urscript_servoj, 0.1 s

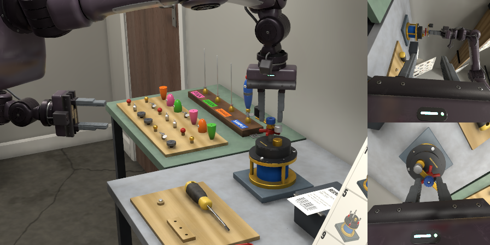R joints 110 61 -125 80 -75 13 77, 502 -448 176, -1 0 -100, -50 86 0, 31. L joints -38 14 -22 119 -34 7 81, 297 -79 160, 51 -86 0, 0 0 100, 50. Torso joints 785. Base. Camera -629 -1207 693, 69 63 -36, 67 -75 -4
servoj([1.9246, 1.0647, -2.1872, 1.3950, -1.3068, 0.2188, 1.3502]) # right
rq_move(184) # right
servoj([-0.6631, 0.2401, -0.3837, 2.0802, -0.5920, 0.1252, 1.4168]) # left
rq_move(140) # left
set_torso([0.785])
set_base([0.000, 0.000, 0.0000])

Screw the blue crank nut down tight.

servoj([1.9581, 1.0550, -2.2401, 1.4062, -1.2844, 0.2356, 0.8694]) # right
servoj([-0.6631, 0.2400, -0.3837, 2.0793, -0.5920, 0.1260, 1.4163]) # left
set_base([0.000, 0.000, 0.0002])
